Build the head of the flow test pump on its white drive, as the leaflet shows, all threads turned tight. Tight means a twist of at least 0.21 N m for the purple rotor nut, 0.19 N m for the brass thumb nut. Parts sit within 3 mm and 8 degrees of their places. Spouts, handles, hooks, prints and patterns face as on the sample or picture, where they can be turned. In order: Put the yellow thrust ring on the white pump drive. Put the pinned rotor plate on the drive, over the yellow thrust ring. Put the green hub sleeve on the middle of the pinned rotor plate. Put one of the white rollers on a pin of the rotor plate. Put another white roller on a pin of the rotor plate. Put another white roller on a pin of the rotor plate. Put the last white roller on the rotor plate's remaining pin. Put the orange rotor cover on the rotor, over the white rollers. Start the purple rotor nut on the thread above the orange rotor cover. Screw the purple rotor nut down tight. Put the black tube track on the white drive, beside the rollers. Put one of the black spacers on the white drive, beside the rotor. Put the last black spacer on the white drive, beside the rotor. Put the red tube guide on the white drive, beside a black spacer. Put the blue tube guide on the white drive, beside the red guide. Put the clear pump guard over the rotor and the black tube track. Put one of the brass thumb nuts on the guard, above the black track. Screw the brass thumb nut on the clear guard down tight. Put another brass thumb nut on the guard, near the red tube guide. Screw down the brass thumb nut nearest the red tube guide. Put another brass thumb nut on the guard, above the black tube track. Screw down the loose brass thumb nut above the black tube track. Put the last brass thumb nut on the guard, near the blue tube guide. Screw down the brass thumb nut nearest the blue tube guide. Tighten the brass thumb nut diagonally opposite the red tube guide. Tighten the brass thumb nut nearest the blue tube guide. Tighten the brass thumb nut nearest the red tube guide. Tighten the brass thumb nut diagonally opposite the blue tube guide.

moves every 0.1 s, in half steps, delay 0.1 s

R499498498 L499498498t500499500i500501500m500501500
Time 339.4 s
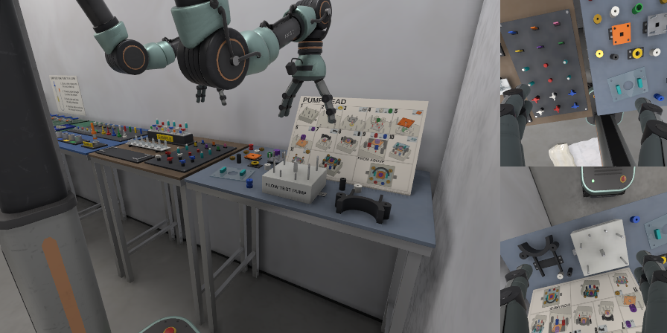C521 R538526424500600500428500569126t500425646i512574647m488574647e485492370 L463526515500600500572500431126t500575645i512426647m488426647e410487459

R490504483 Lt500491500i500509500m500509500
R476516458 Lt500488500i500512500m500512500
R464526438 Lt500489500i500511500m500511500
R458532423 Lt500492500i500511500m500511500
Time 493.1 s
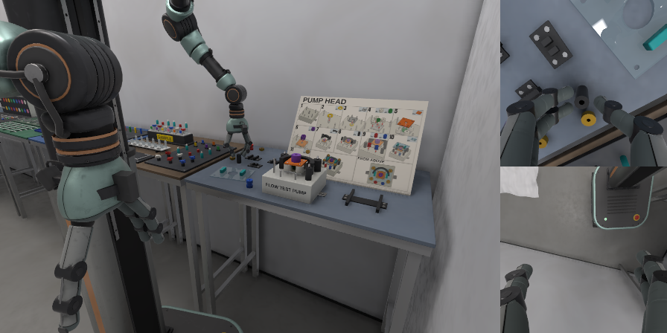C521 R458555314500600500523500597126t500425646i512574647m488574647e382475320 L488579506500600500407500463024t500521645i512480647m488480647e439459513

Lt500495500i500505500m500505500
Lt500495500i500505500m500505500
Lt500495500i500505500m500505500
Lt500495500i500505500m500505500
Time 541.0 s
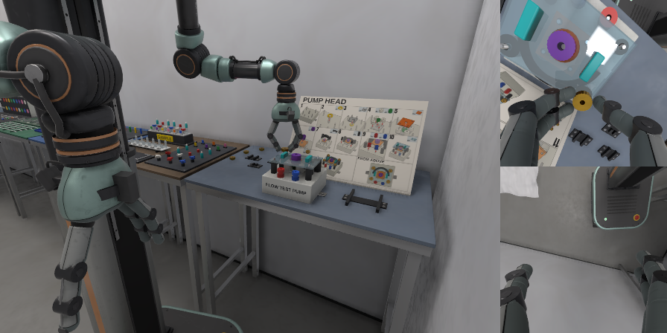C521 R458555314500600500523500597126t500425646i512574647m488574647e382475320 L529558457500600500403500476022t500521645i512482646m488480646e454489480

L502500499500386500500t500496500i500503500m500503500
L502500499499388498500
L501498497499404498500t500496500m500504500
L500498500500480500500t500499500i500499501m500499501
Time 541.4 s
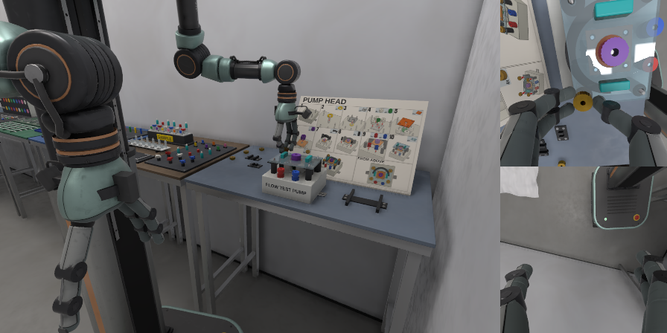C521 R458555314500600500523500597126t500425646i512574647m488574647e382475320 L529558457500600500452500412018t500518645i512483646m488482646e454489480

L498498501500564500500t500492497i500504499m500504499
L498500501500602500500t500483493i500512496m500511496
L499500503500614500500t500477489i500517493m500517493
L499498503500612500500t500480490i500514494m500515494
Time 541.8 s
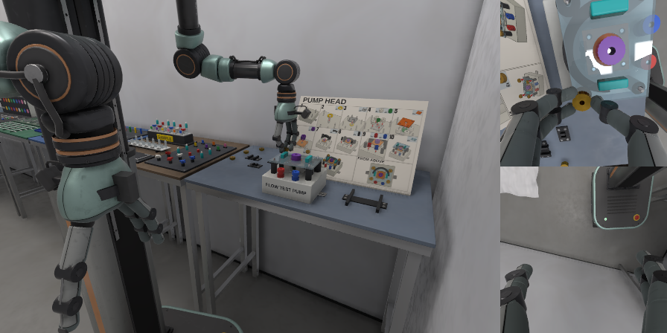C521 R458555314500600500523500597126t500425646i512574647m488574647e382475320 L529558457500600500419500441014t500516645i512485646m488484646e454489480

L499498503500612500500t500480491
L500498504500612500500t500482492i500513495
L502498503500614500500t500488495i500508497m500509497
L502498503500612500500t500496498i500503499m500503499
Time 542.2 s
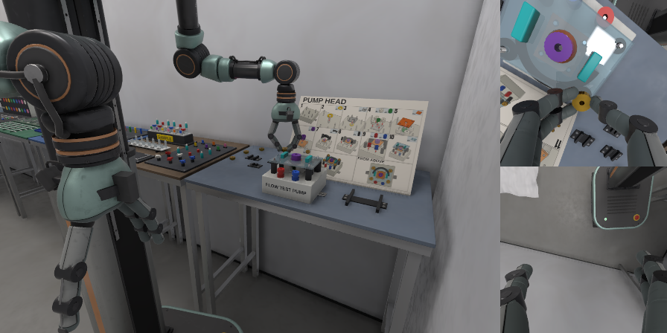C521 R458555314500600500523500597126t500425646i512574647m488574647e382475320 L529558457500600500402500521013t500516645i512486646m488485646e454489481

L502498503500596500500t500501500i500499500m500499500
L501498502500518500500t500502500i500498500m500498500
L500498500500436500500t500502500i500497500m500497500
L499498498500396500500t500502500m500497500
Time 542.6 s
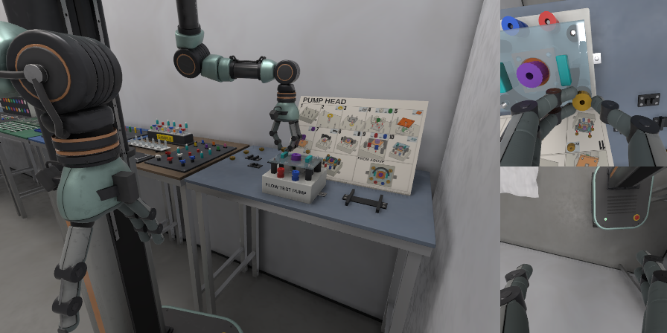C521 R458555314500600500523500597126t500425646i512574647m488574647e382475320 L529558458500600500416500555018t500518645i512483646m488483646e454489481

L499500498500388500500i500498500m500498500
L499500498500388500500
L499498498500386500500
L499498498500386500500t500501500i500499500m500499500
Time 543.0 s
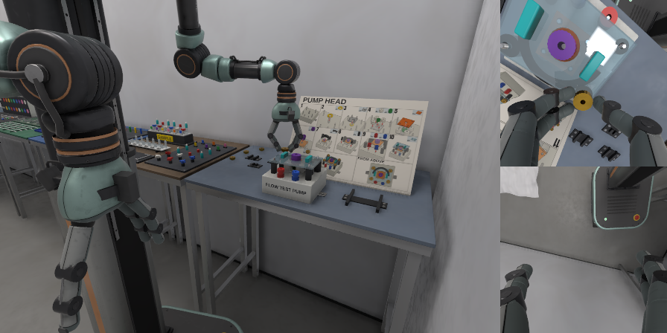C521 R458555314500600500523500597126t500425646i512574647m488574647e382475320 L529558457500600500403500475022t500520645i512481646m488481646e454489481

L499500498500390500500t500497501i500503501m500503501
L501500497500390500500t500496500i500504500
L502498499500404500500t500496500i500504500m500504500
L500498500500480500500t500497499i500502499m500502499
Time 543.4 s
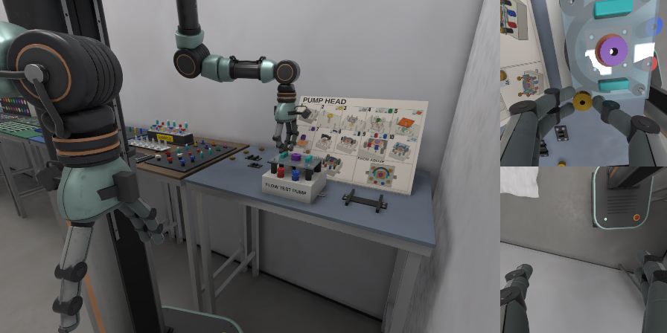C521 R458555314500600500523500597126t500425646i512574647m488574647e382475320 L529558457500600499452499412018t500518646i512483647m488483647e454489480

L498498501500564500500t500490496i500506498m500507497
L498500501500604500500t500484493i500511496m500511496
L499500503500612500500t500489495i500508497m500507497
L499498503500612500500t500489496m500508498
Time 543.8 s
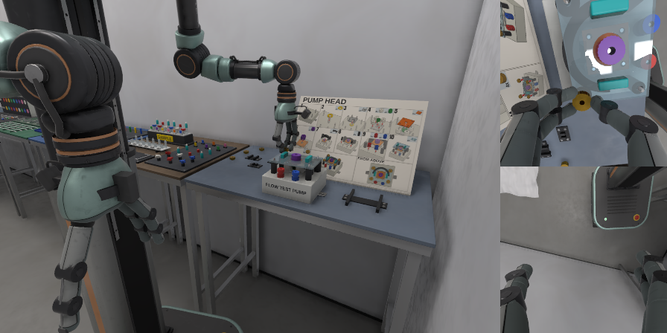C521 R458555314500600500523500597126t500425646i512574647m488574647e382475320 L529558457499600500419499441014t500516645i512485646m488485646e454489480

L499498503500612500500t500487495i500509497m500509497
L499498503500610500500t500485494i500510496m500510496
L501498502499610498500t500489496i500508498m500507498
L501498502499614498500t500497499i500503499m500502499
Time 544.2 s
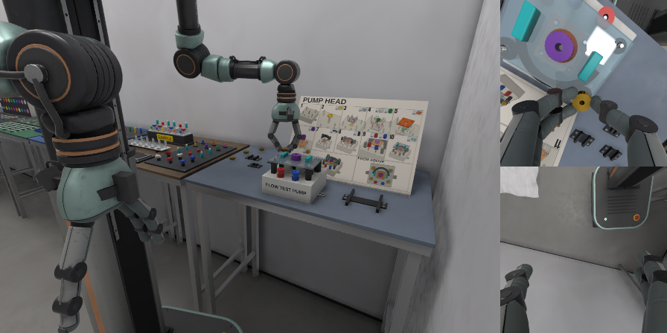C521 R458555314500600500523500597126t500425646i512574647m488574647e382475320 L529558457499600500402499521014t500516645i512485646m488485646e454489481

L501498502500596500500t500501500i500499500m500499500
L501500502500518500500t500502500i500498500m500498500
L500500500500436500500t500503500i500497500m500497500
L499498498500398500500t500503500i500497500m500496500
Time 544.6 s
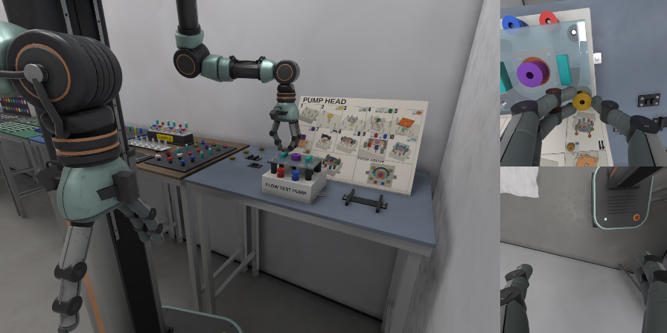C521 R458555314500600500523500597126t500425646i512574647m488574647e382475320 L529558458500600500416500554018t500518645i512483646m488483646e454489481

L499498498500390500500m500497500
L499500498500388500500
L499500498500388500500i500499500
L499498498500390500500t500501500i500499500m500499500
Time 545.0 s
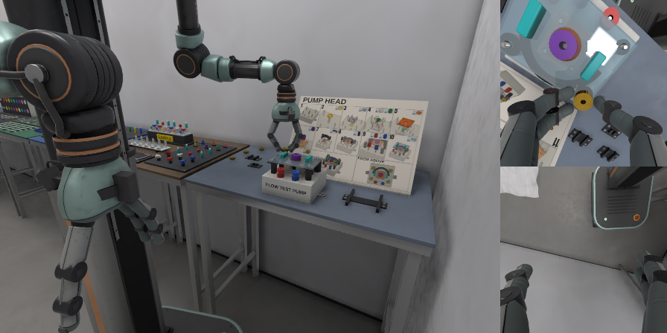C521 R458555314500600500523500597126t500425646i512574647m488574647e382475320 L529558457500600500403500475023t500521645i512481646m488480646e454489480

L499498498500388500500t500496500i500504500m500503500
L501498497500388500500t500495500m500504500
L502500499500404500500i500504500
L500500500500482500500t500499500i500499500m500499500
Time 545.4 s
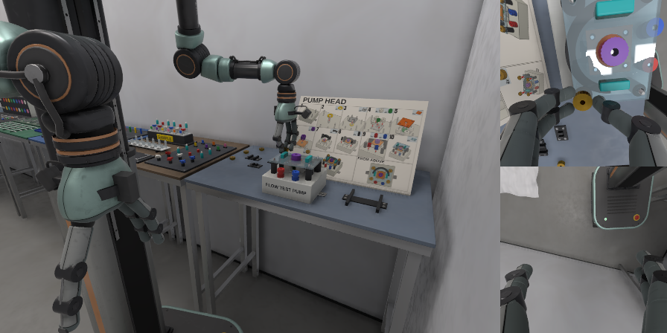C521 R458555314500600500523500597126t500425646i512574647m488574647e382475320 L529558457500600500452500412018t500518646i512483646m488483646e454489480

L498498501500564500500t500491496i500506498m500505498
L498500501500604500500t500483492i500513495m500512495
L499500503500612500500t500481491i500515494m500514495
L499498503500612500500t500487494i500509496m500509497
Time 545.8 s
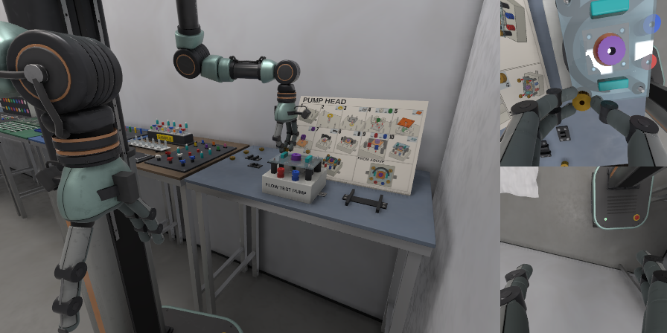C521 R458555314500600500523500597126t500425646i512574647m488574647e382475320 L529558457500600500419500442014t500516644i512485646m488485645e454489480

L499498503500610500500t500484493i500510496m500510496
L499498503500612500500t500483493i500511496m500511496
L500498504500608500500t500487495i500509497m500509497
L502498503500590500500t500496498i500503499m500503499
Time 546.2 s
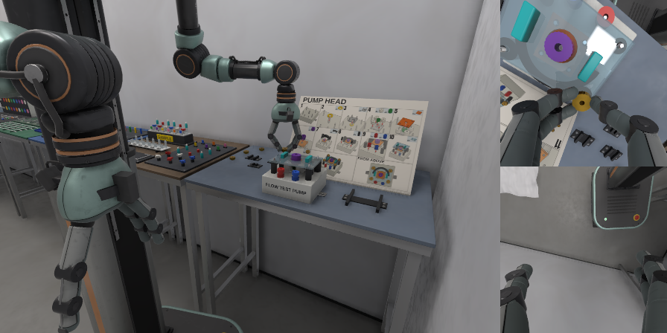C521 R458555314500600500523500597126t500425646i512574647m488574647e382475320 L529558457500600500402500520013t500516644i512485646m488485645e454489480

L501498502500570500500t500501500i500499500m500499500
L501498502500538500500t500502500i500498500m500498500
Lt500503500i500497500m500497500
L500500500500502500500
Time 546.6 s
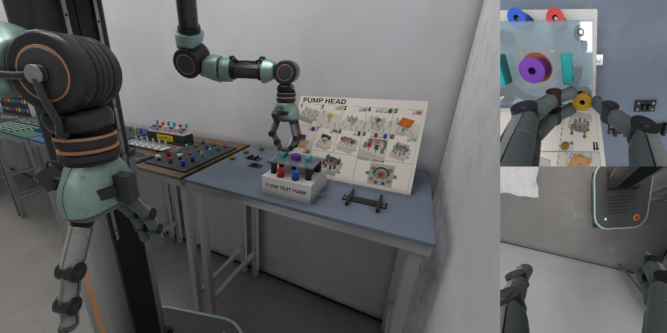C521 R458555314500600500523500597126t500425646i512574647m488574647e382475320 L529558458500600500419500559018t500518645i512483646m488483646e454489481

hold
hold
L497498499500458500500t500501500i500498500m500499500
L497498499500414500500t500502500m500498500
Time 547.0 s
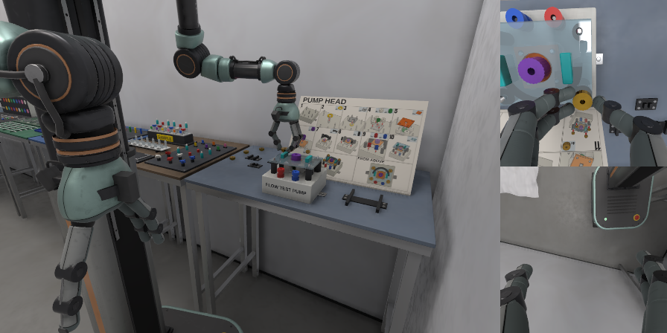C521 R458555314500600500523500597126t500425646i512574647m488574647e382475320 L529558458500600500417500556022t500520645i512482646m488481646e454489481

L499498498500398500500i500498501m500498501
L499500498500400500500i500498501
L499500498500400500500t500501501m500499501
L499498498500398500500
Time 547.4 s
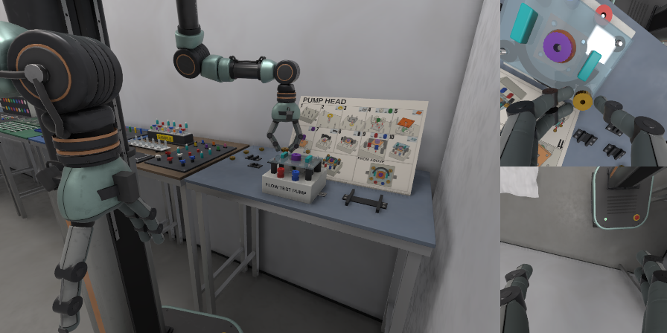C521 R458555314500600500523500597126t500425646i512574647m488574647e382475320 L529558457500600500401500484026t500522645i512479647m488479646e454489480

L501498497500400500500
L502498499500400500500t500496500i500505500m500504500
L500500500500398500500t500494500m500505500
L500498500500412500500i500506500m500505500
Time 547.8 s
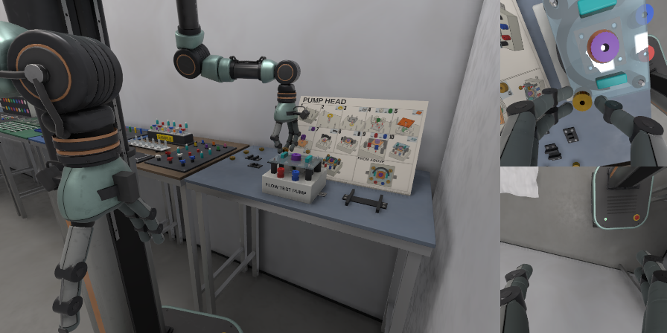C521 R458555314500600500523500597126t500425646i512574647m488574647e382475320 L529558457499600500438500421023t500521646i512481647m488481647e454489480

L500498500500486500500t500496499i500503499m500503499
L500498500499566498500t500490496i500508497m500507497
L498500501499604498500t500488495i500509496m500508497
L498498501500612500500t500490496i500507498m500506498
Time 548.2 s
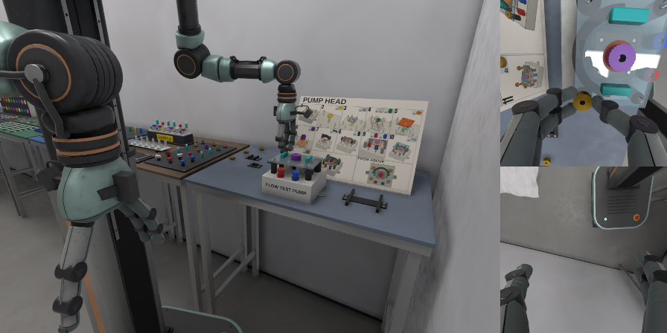C521 R458555314500600500523500597126t500425646i512574647m488574647e382475320 L529558457500600499432499426015t500517645i512485646m488485646e454489480

L499498503500610500500t500489496i500507498m500507498
L499498503500612500500m500508498
L499498503500614500500
L499498503500614500500t500491497i500506498m500506498
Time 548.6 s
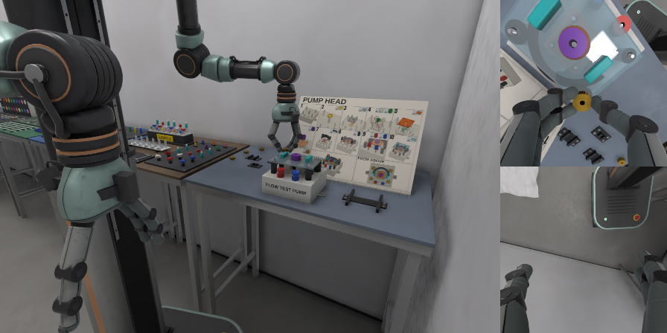C521 R458555314500600500523500597126t500425646i512574647m488574647e382475320 L529558457500600500400500500014t500517645i512485646m488485646e454489480

L501498502500612500500t500497499i500502499m500502499
L501498502500598500500t500501500i500499500m500499500
L501498502500520500500t500502500i500498500m500498500
L500498500500438500500t500503500i500497500m500497500
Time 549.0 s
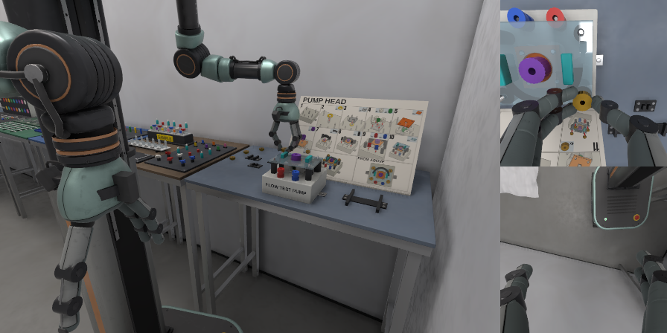C521 R458555314500600500523500597126t500425646i512574647m488574647e382475320 L529558458500600500424499565017t500518646i512484646m488484646e454489481

L497500499500396500500t500503500i500497500m500496500
L497500499500388500500m500497500
L499500498500388500500i500498500
L499498498500386500500t500501500i500498500m500499500
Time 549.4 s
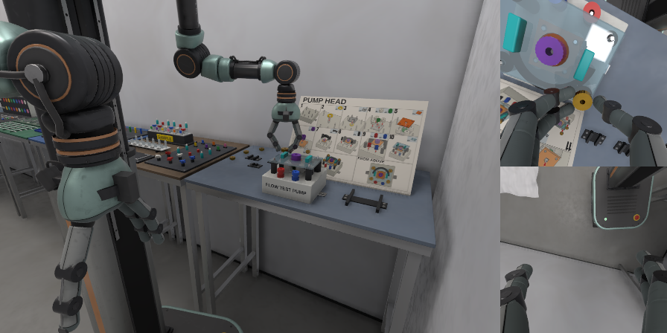C521 R458555314500600500523500597126t500425646i512574647m488574647e382475320 L529558458499600500400499496023t500521646i512481646m488480646e454489481

L499498498500390500500t500501500i500498500m500499500
L499498498500390500500t500495500i500504500m500504500
L501500497500388500500
L502500499500404500500t500495500i500505500m500504500
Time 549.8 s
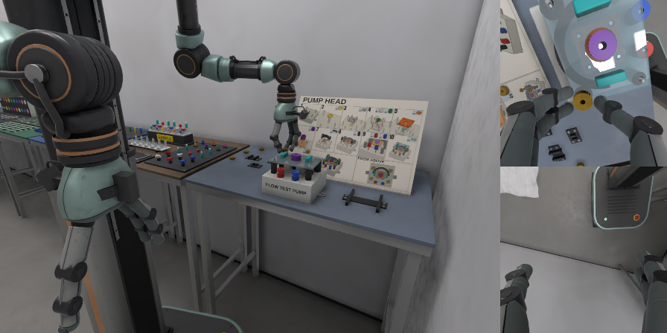C521 R458555314500600500523500597126t500425646i512574647m488574647e382475320 L529558457500600500436499423021t500519646i512481647m488481646e454489480

L500498500500482500500t500497499i500502500
L498498501500564500500t500489495i500507497m500507497
L498500501500604500500t500482492i500512495m500512495
L499500503500610500500t500489495i500508497m500508497
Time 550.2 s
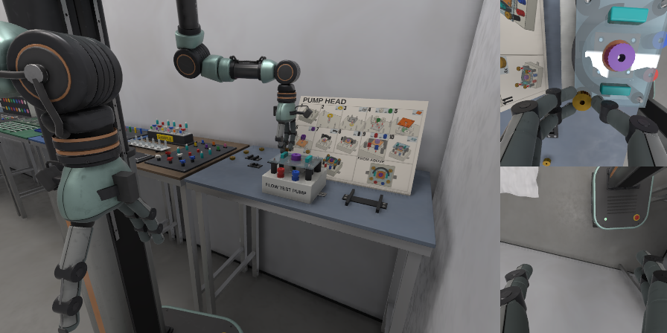C521 R458555314500600500523500597126t500425646i512574647m488574647e382475320 L529558457499600500433499426015t500516645i512484646m488485646e454489480

L499498503500612500500
L499498503499612498500t500487495i500509497m500509497
L501498502499614498500t500488495i500508497m500508497
L501498502500612500500t500490496i500507498m500506498
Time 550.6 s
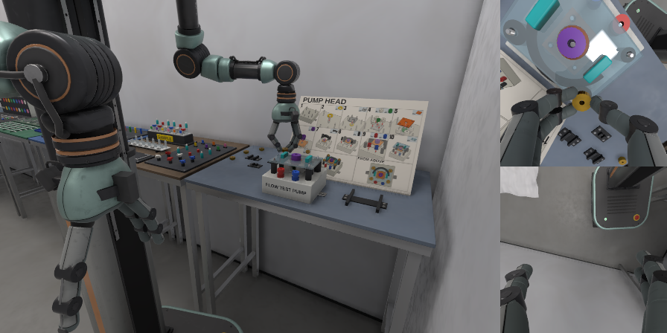C521 R458555314500600500523500597126t500425646i512574647m488574647e382475320 L529559457500600500400500499014t500516645i512485646m488485646e454489481

L501498502500614500500t500497499i500502499m500502499
L501498502500598500500t500501500i500499500m500499500
L501498502500520500500t500502500i500498500m500498500
L500498500500434500500t500503500i500497500m500497500
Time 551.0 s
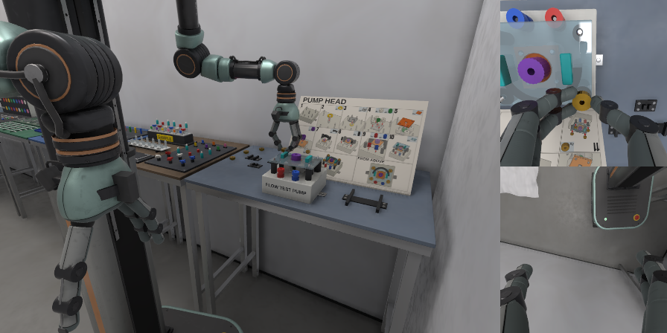C521 R458555314500600500523500597126t500425646i512574647m488574647e382475320 L529558458500600500424500565017t500517645i512483646m488484646e454489481

L499498498500394500500m500497500
L499500498500388500500i500498500m500498500
L498500497500388500500i500499500
L499498498500390500500
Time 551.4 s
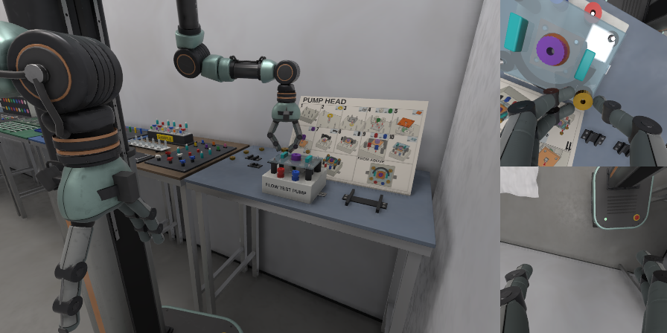C521 R458555314500600500523500597126t500425646i512574647m488574647e382475320 L529558457500600500400500496022t500520645i512481646m488481646e454489481

L499498498500390500500t500501500i500499500m500499500
L499500498500390500500t500497501i500503501m500502501
L499500498500388500500t500501501i500504501m500503501
L502498499500402500500t500501500i500505500
